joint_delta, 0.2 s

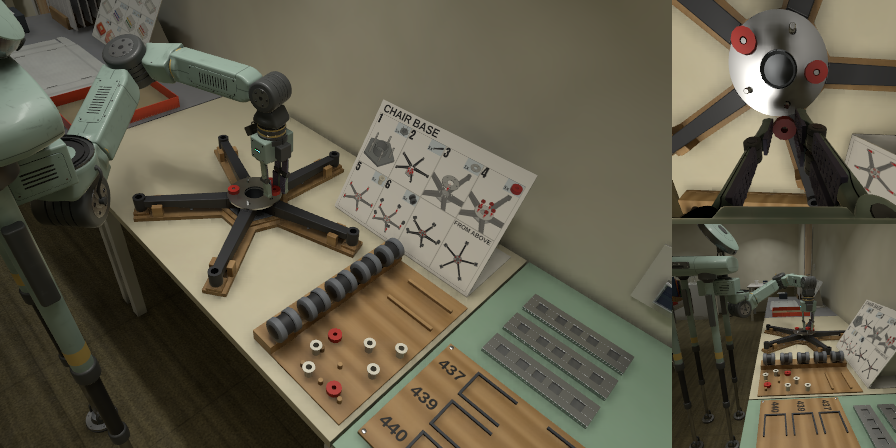R joints -45 112 79 115 66 90 -165, 627 -126 108, 0 0 -100, 100 4 0, 27. Torso joints 532. Base. Camera 40 -884 828, 55 51 -66, 71 -70 6

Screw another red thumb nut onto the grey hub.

R489501502498500501498497 B500500500
